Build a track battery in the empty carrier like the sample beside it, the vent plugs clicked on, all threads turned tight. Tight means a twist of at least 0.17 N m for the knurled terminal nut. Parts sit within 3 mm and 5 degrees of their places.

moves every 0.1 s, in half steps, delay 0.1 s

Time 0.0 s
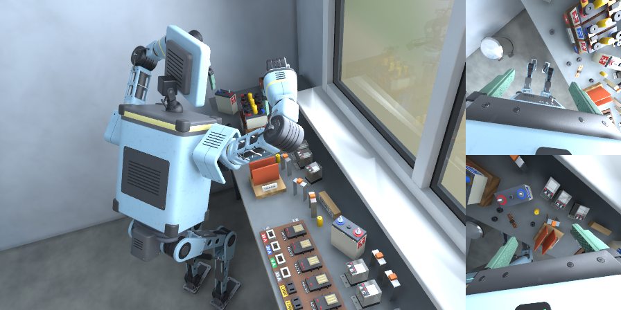C540 R513712547499600500585500447110e511673471 L433700607500600500584500446110e368671640

hold
R500496500 L500496500e507506504
R500484500e498486499 L498484499e519514511
R498468499e497470498 L499468497e527510513
R498454499501500498500e495458497 L499454497501500498500e527498509
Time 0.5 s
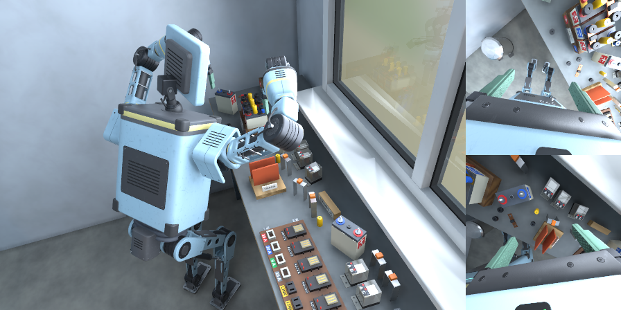C540 R513709547499600500585500447110e511671471 L433697607500600500584500446110e370672641

R499448497e493452496 L498448499e522486501
R499450497e493452496 L498450499e514474496
R500456500e495454497 L500456500502500501500e504464493
R500460500502500501500e497456498 L500460500e499460493
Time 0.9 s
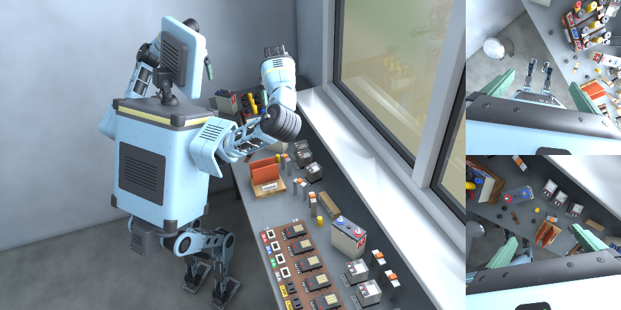C540 R513697546500600500585500447110e509659470 L432685607501600501584500446110e374667641

R500460500e496454495 L501462498e497460494
R500458500e495450497 L501458498e493456492
R500458500e494450499 L500458500e493458492
R500462500e495452497 L500462500e493462492
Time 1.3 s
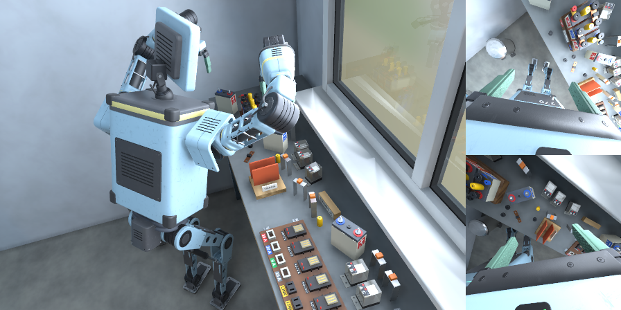C540 R513689546500600501585501447110e508651470 L433677607500600501584500446110e373660640

R500462500e496450500 L500464500e493462492
R502470501e497448501 L501470503e491464492
R502484504497500501500e501456503 L501484505497500501500e491476495
R502500504 L503502506
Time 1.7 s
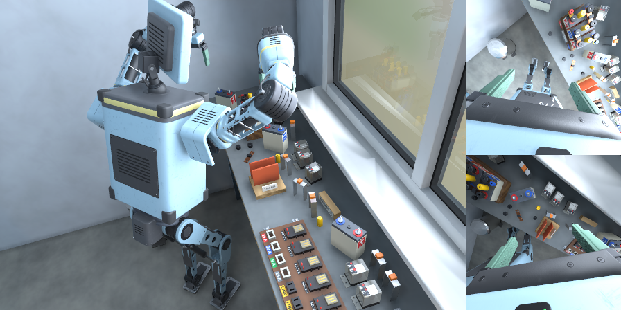C540 R513681546500600500585500447110e507638470 L433669607500600501584500446110e371650638

R502506504
hold
hold
hold
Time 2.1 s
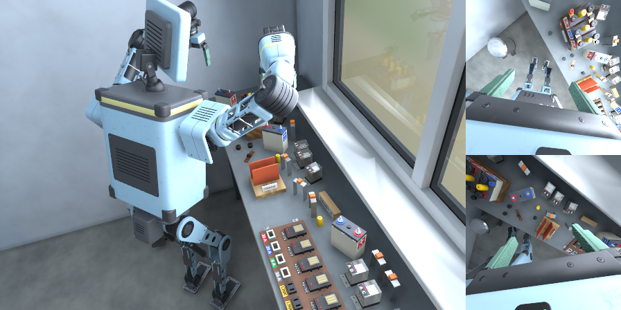C540 R514682547499600500585500447110e508638470 L433670608500600500584500446110e372651638

B500500499
B501499492
B502497482
B504495470
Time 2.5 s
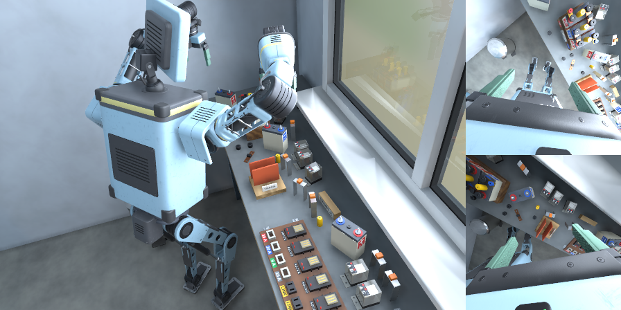C540 R514682544500600500583500445110e507638467 L435670607500600500583500444110e375651639

B505492459
B506491449
B506489441
B507488434
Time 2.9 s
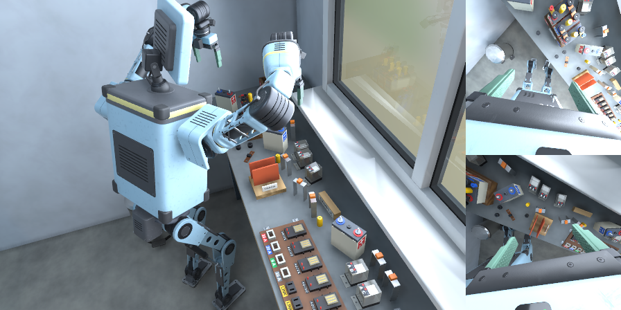C540 R520682526499600500574500433110e501638451 L451670599500600500574500433110e396651640

B508487427
B509487423
B509486423
B508486422
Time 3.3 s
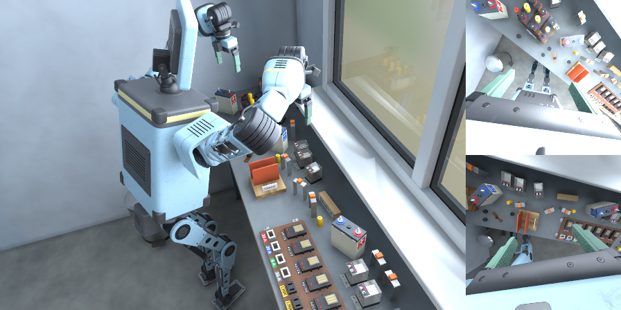C540 R524682496499600500557501418110e488638428 L473670583500600500557500418110e428651635

B508486423
B508487426
B508488431
B507489438
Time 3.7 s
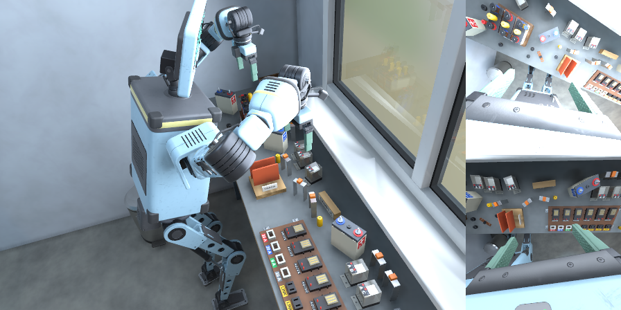C540 R520682467500600501538501407110e470638408 L490670563500600500537500407110e458651624

B506490446
B505492455
B504494465
B503496476
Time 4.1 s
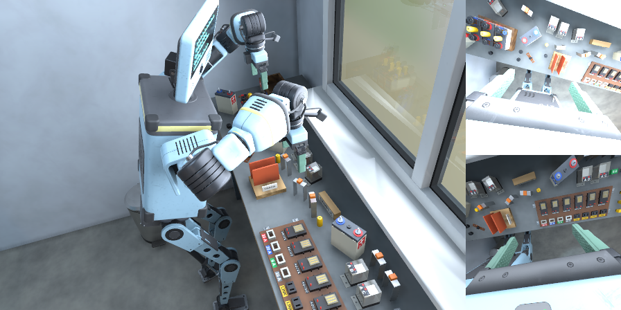C540 R515682449500600501524501403110e457638398 L498670548500600500524500403110e475651613

B501498488
hold
hold
hold
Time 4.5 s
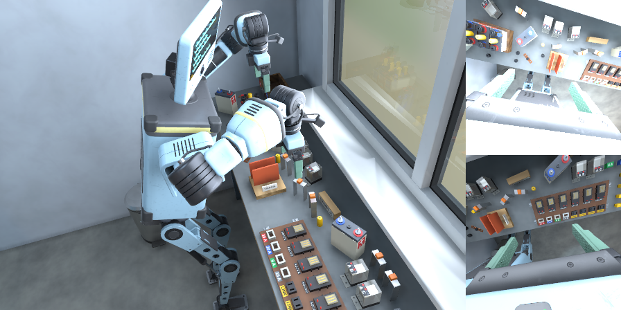C540 R513682446500600500522500402110e455638397 L499670546500600500521500402110e477651611

hold
hold
hold
hold
L497516494500500500460e495494504
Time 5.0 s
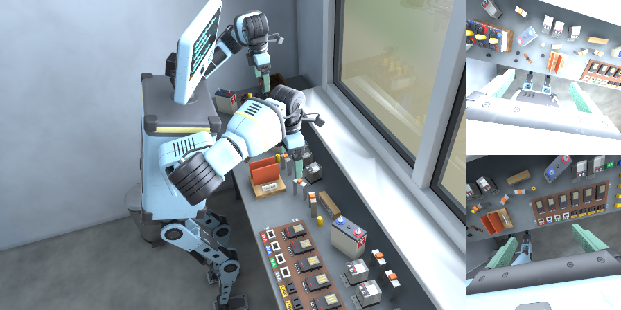C540 R513682446500600500522500402110e455638397 L499670546500600500521500402110e477651611

L494538487500500500460e492494509
L490568478500500500460e489490512
L487596470500500500460e490490510
L483606465500500500460e503504499
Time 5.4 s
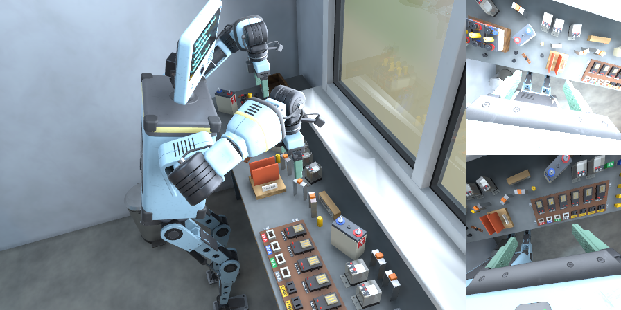C540 R513682446499600500522500402110e455638397 L498681543500600500522500402070e475649613

L481616464500500500467e520530493
L484618463e530544487
L484616463e531552481
L483620465e536566477
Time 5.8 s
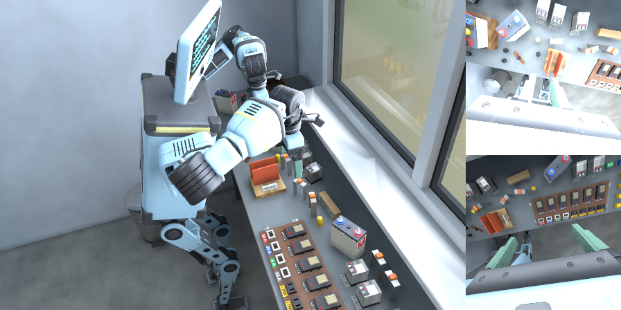C540 R513682446500600500522500402110e455638397 L494703536500600501522500402030e479654611

L483616465
L486612469
L490602473
L494576483
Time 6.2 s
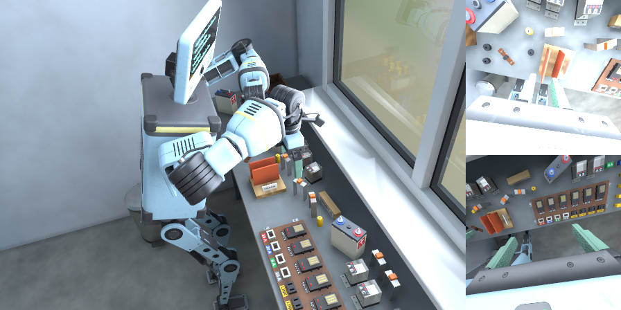C540 R513682446500600500522500402110e455638397 L490731528500600500522500402030e487671604

L496548491498498499500
L498522496
hold
hold
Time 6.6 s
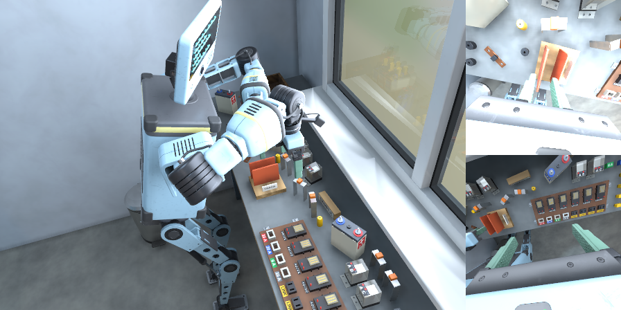C540 R513682446500600500522500402110e455638397 L490740526500600500522500403030e488674603

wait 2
L501508503
L501518503500502500500
L500534504
L500542504502502501500e504518498
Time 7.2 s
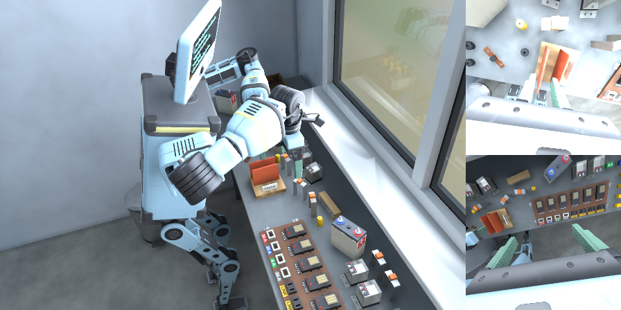C540 R513682446500600500522500402110e455638397 L490742526500600500522500402030e489676603

L499544502e505518496
L500540500e503518495
L500528500
L500518500
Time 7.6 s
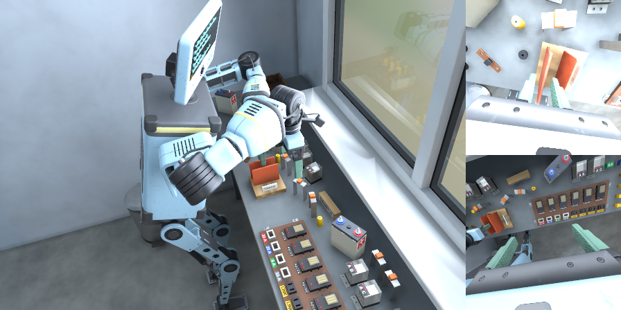C540 R513682446500600500522500402110e455638397 L490751527500600500521500402030e489680602

hold
hold
L500500500500500500470
L500500500
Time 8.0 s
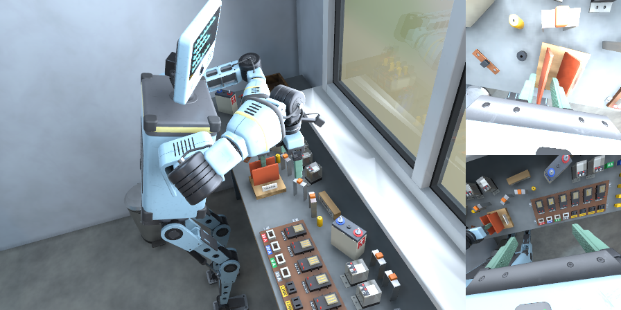C540 R513682446500600500522500402110e455637397 L490754527500600500521500402030e489681602

hold
hold
hold
hold
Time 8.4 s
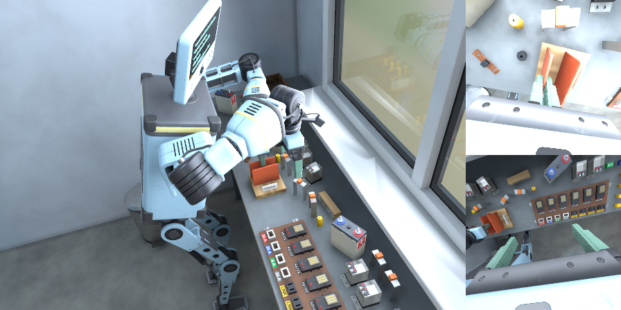C540 R513682446500600500522500402110e455637397 L490754527500600500521500402005e489681602

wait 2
L500486500
L502468501
L501442503
L501418505
L503398515
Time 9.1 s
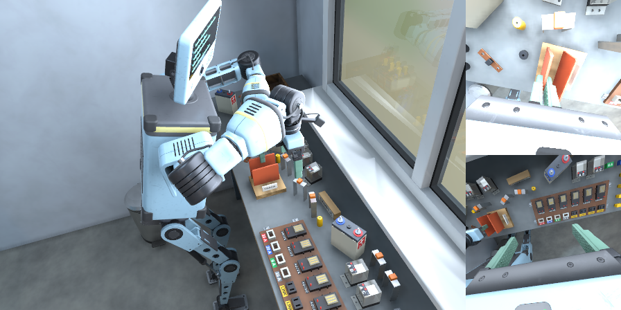C540 R513682446500600500522500402110e455637397 L490745527500600500521500402005e488675604

L506392531
L509396553e468444553
L510406575502496501500
L515422596500484500500
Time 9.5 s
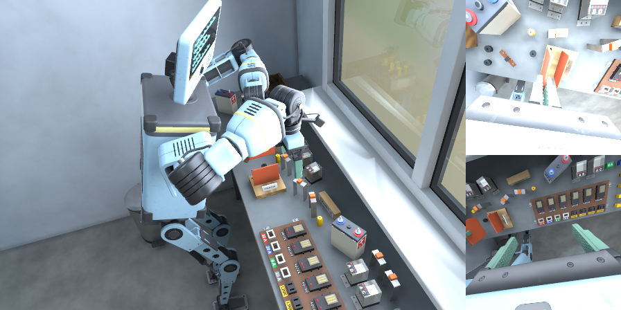C540 R513682446500600500522501402110e455638397 L491722536500600500521500402005e481664615

L518440609500472500500
L520458622500454500500
L521472625500440500500e429496588
L522484627502428501500e425500584
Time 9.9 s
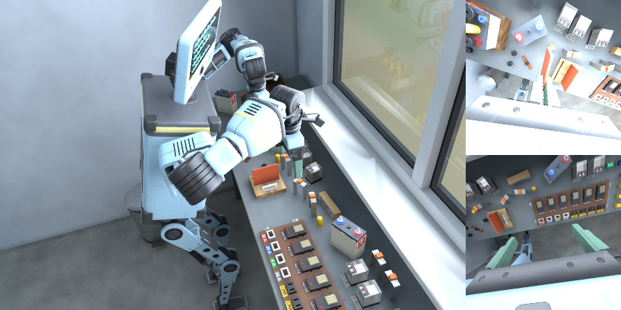C540 R513682446500600500522501402110e455638397 L495710560500600500546500411005e468662636

L522490627502422501500e426506573
L523498630500422500500e425514568
L523504630501422498500e428516558
L522510632501420498500e434520548
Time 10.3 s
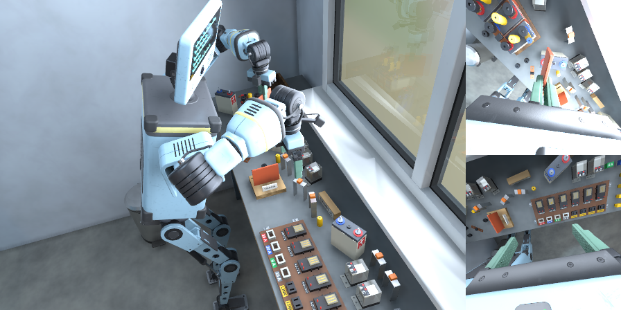C540 R513682446500600500522501402110e455638397 L501709588500600500587500451005e451664650

L524514628500420500500e441520540
L524518628500422500500
L522520627502422501500
L522522627503422499500
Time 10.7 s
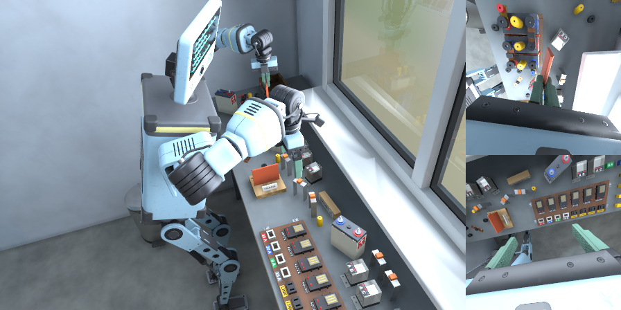C540 R513682446500600500522500402110e455638397 L506712616500600499600500509005e440670658

L522526627501422498500
L523530626501422498500
L523532626500420500500e490512506
L524534624500422500500e502508501
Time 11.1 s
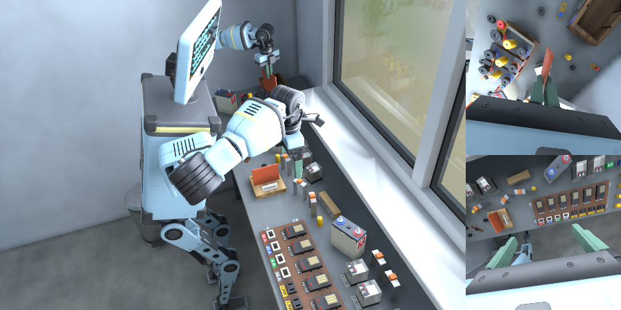C540 R513682446500600500522500402110e455638397 L510718644500600499577500563005e435674661

L524536624503422499500e513512498
L523542621503422499500e524516495
L524544620501424498500e534514489
L522548611501428498500
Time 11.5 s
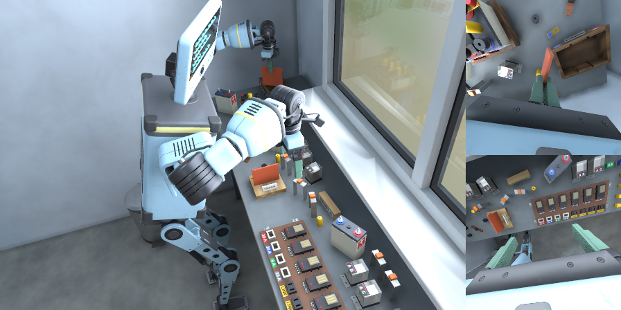C540 R513682446500600500522500402110e455638397 L515726671500600499529501596005e440677660

L521548597503432499500
L517542572503448499500
L513530546503466499500
L509516524501482498500
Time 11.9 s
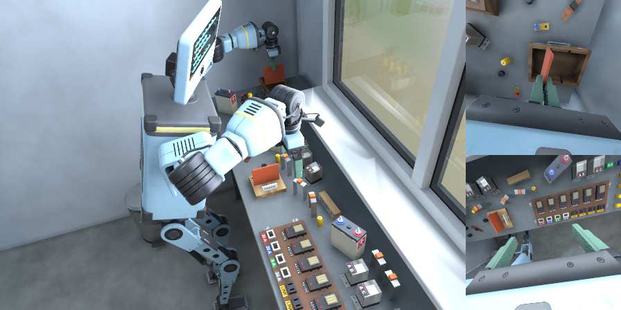C540 R514682447500600500522500402110e455638397 L518736690501600500484501599005e449681656

L506506506500494500500
hold
hold
hold
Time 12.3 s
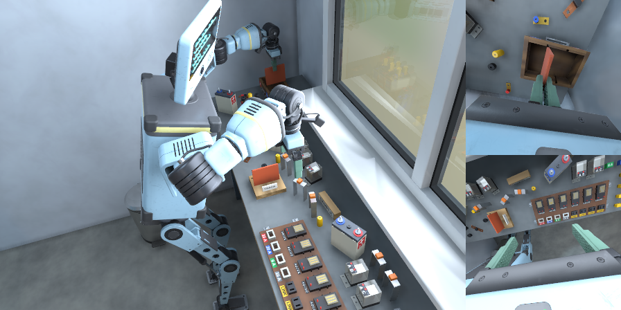C540 R513682446500600500522500402110e455638397 L519737692501600500479500598005e451682655

L498502499
L497504498
L495512497
L496520495502500501500
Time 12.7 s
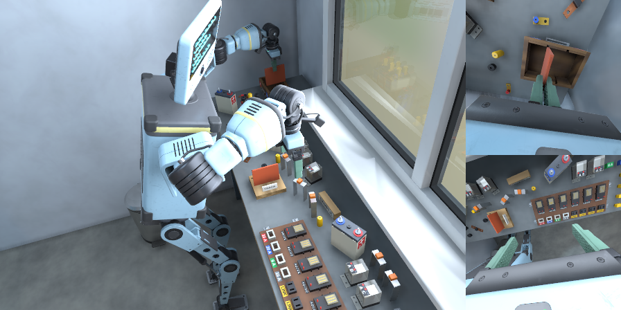C540 R513682446500600500522500402110e455638397 L519738691501600500479500598005e450682655

L499534497
L500546500
L500552500
L501546498
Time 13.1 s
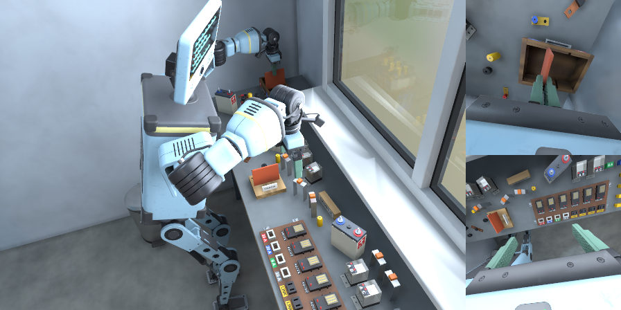C540 R513682446500600500522500402110e455638397 L518746691500600501479499598005e450686656

L501532498
L501518498
L501508498
hold
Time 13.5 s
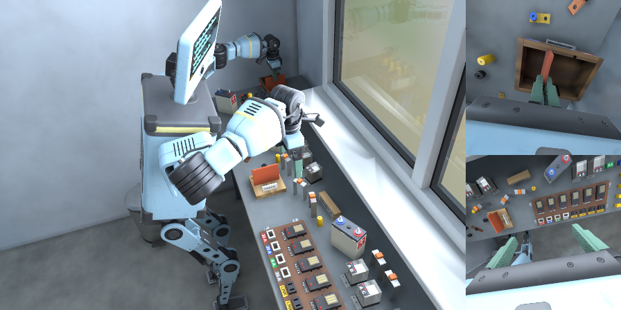C540 R513682447500600500522500402110e455638397 L518753691500600501479499598005e450688655

hold
L501502498498500499510
L501502498498500499508
L500500500500500500500
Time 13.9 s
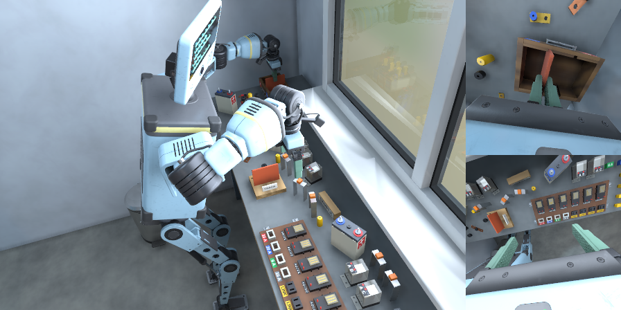C540 R513682446500600500522500402110e455638397 L519753691501600500479500598014e450688655

hold
hold
hold
L500486500
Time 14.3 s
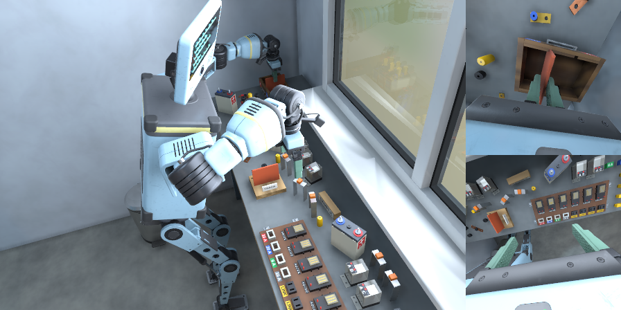C540 R513682446500600500522500402110e455638397 L519753691500600500479500598013e450688655

L500468500
L501444498
L499426493
L495420472
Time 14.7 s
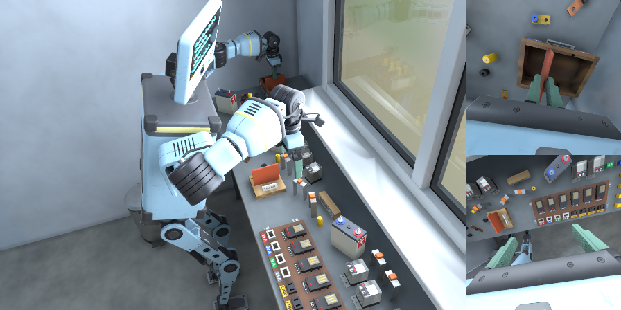C540 R513682446500600500522500402110e455638397 L519744691501600501479500598013e449684656

L489428446501500498517
L486446419e442470520
L486464400499500497500e449474517
L483474384499500497500
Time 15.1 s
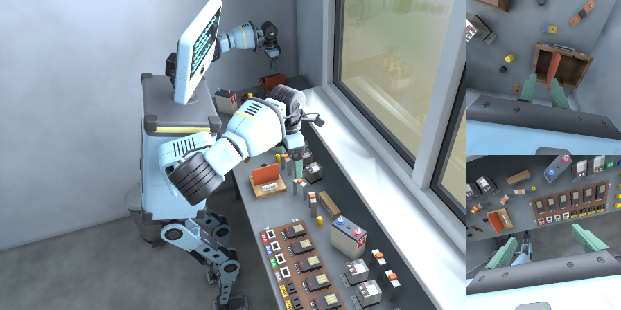C540 R513682446500600500522500402110e455638397 L516730677502600502479499598030e439677660

L482480375499500497500
L483482368499500497500
L482484366499500497500
L481486367499500497500
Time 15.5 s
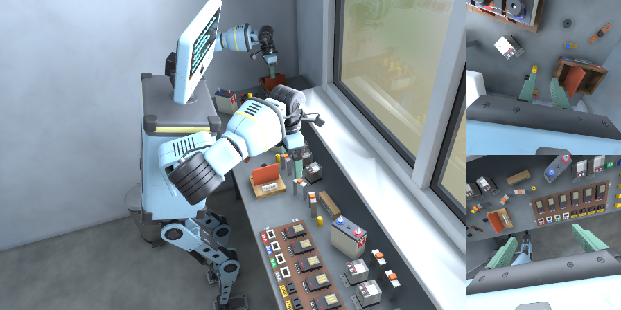C540 R513682446500600500522500402110e455637397 L512725650505600502479499598030e433675662

L481488367499500497500e513484494
L484490367499500495500e523478488
L482492366e535478483
L482492366499500497500e545476477
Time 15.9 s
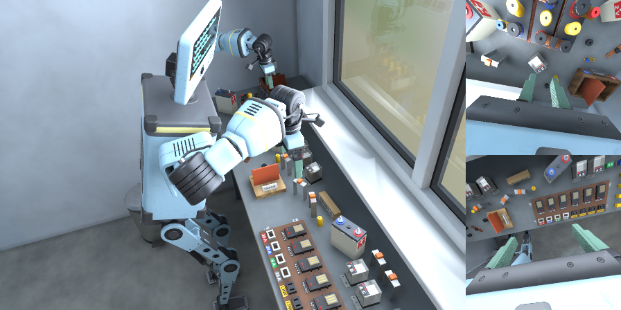C540 R513682446499600500522500402110e455638397 L508723625508600503479499598030e436673660

L482498366499500497500e556476470
L484494367e565470459
L482500366499502497500e572470451
L483500368500500496500e575470441
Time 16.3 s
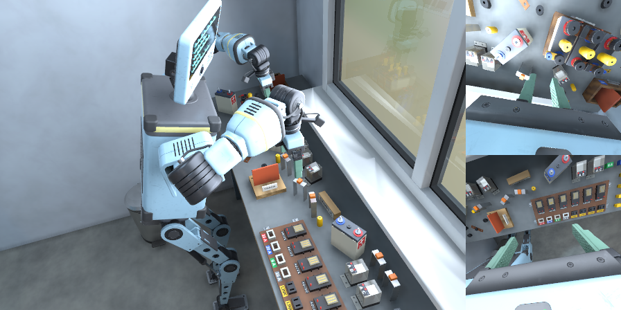C540 R513682446500600500522500402110e455637397 L503722593510599503479499598030e452665650

L481502367500500496500e579472430
L481502367e578470420
L480508369499500497500e578474404
L482512370500500496500e572476398
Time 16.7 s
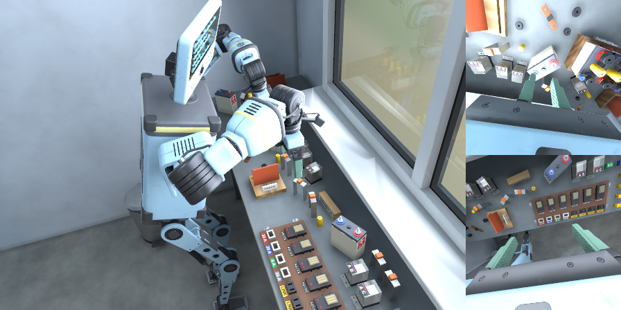C540 R513682446500600500522500402110e455637397 L500722568513599504479499598030e465660638

L483514368499500495500
L482524370
L483532376499500497500
L485544385500500496500
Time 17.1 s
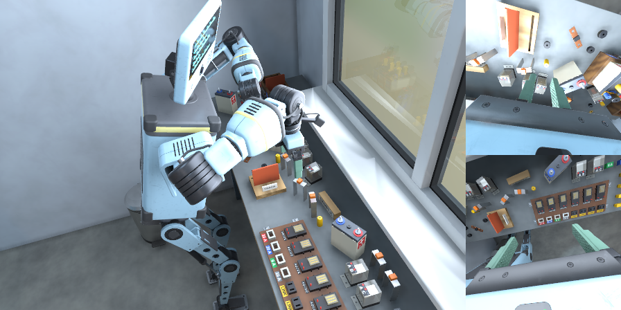C540 R513682446500600500522500402110e455637397 L495727537516599504479499598030e482657606

L487558398500500496500
L489556427e521522418
L494546458499502497500
L498526483
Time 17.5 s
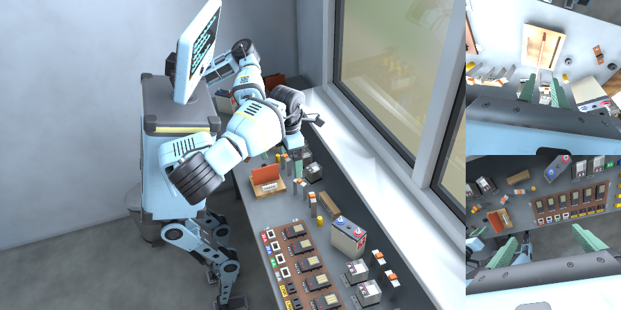C540 R513682446500600500522500402110e455637397 L492737518518598505478499598030e487661590

hold
L502500501
hold
hold
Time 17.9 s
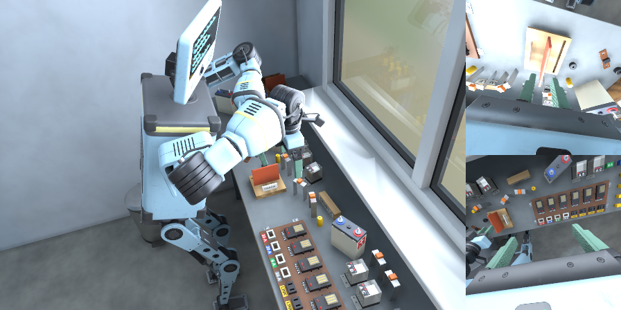C540 R513682446500600500522500402110e455638397 L492740516519598505479499598030e488662587

L500510500
L502520501
L502534501500498500500
L502544501498498499500
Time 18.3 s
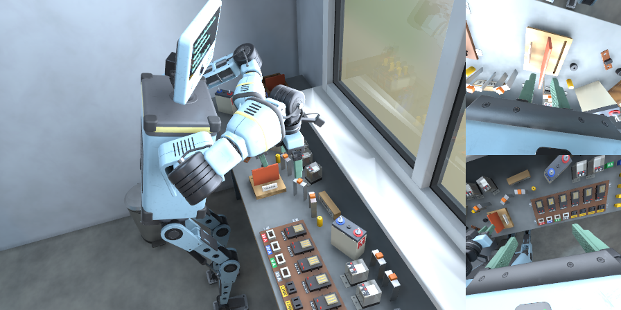C540 R513682446500600500522500402110e455638397 L492744516519598505479499598030e488665586

L501546498
L500542500
L500528500
L500518500
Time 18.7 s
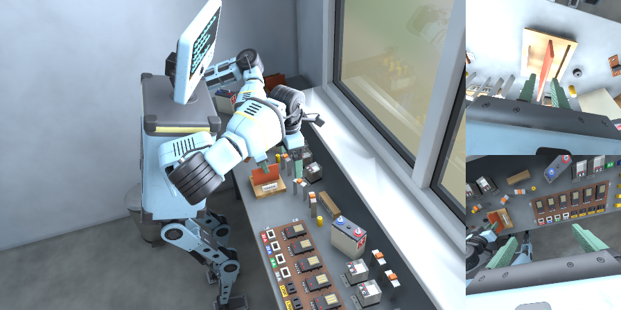C540 R513682446500600500522500402110e455638397 L492752516519598504478500598030e490669585

L500508500
hold
hold
L500500500500500500470
hold
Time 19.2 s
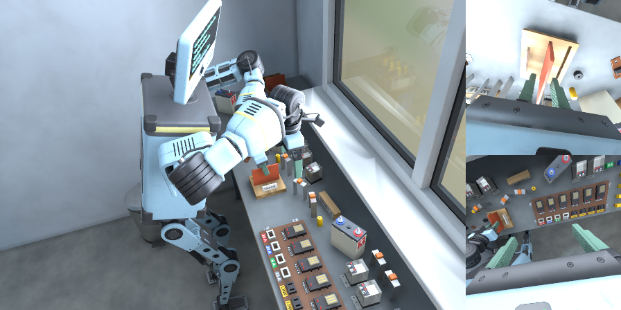C540 R513682446500600500522500402110e455638397 L492754516519598504478500598030e490670585

hold
hold
hold
hold
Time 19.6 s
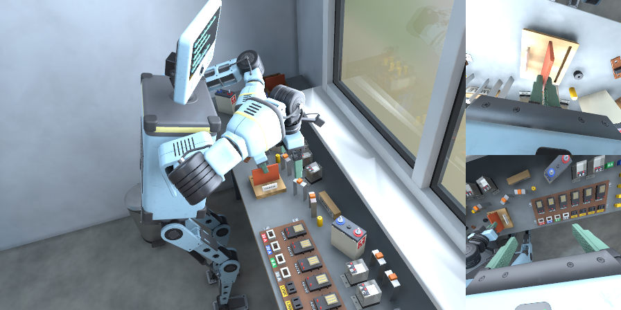C540 R513682446500600500522500402110e455638397 L492754516519598504478500598005e490670585

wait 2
L500486500
L500470500
L501444503
L501420507e485452522
L502402524e478442538
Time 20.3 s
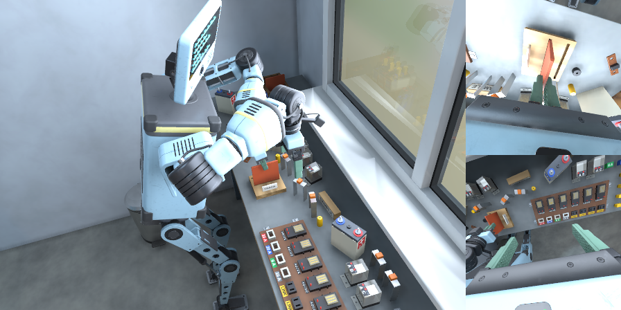C540 R513682446500600500522500402110e455638397 L492745516520598504478501598005e488664588

L505396544e474446559
L507402568e467452578
L511414589e461462597
Re499494502 L514428605e451474610
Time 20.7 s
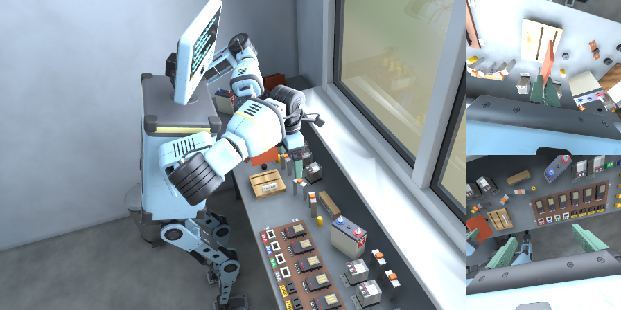C540 R513682446500600500522501402110e455637397 L494724528520598504479501598005e481653604

L514442616
L514454621
L513460623
L515468628
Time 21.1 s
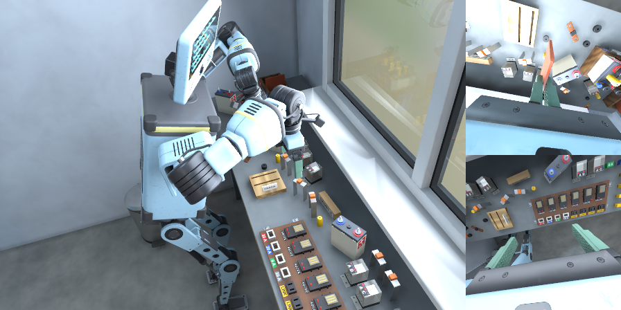C540 R513682446500600500522500402110e455637397 L497712553520598503479501598005e468653629

L515472628
L515478628e419526585
L516482629e419528574
L516484629e423532562
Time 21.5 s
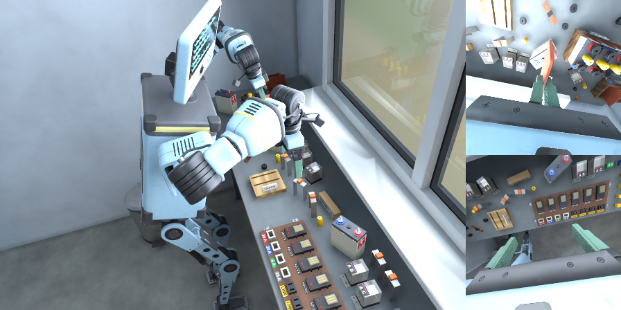C540 R513682447500600500522501402110e455637397 L500706581520598503479501598005e451659649

L516488629e426532552
L516494629e431534544
L515496631e438534536
L515500631e445532528
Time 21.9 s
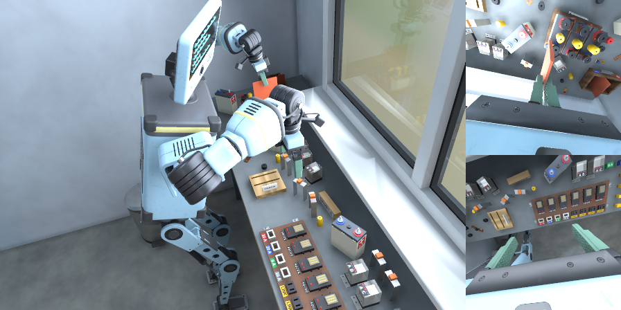C540 R513682446500600500522500402110e455637397 L503704605520598503479501598005e439665657

L517500632e451522521
L516508629
L516508629
L516514629
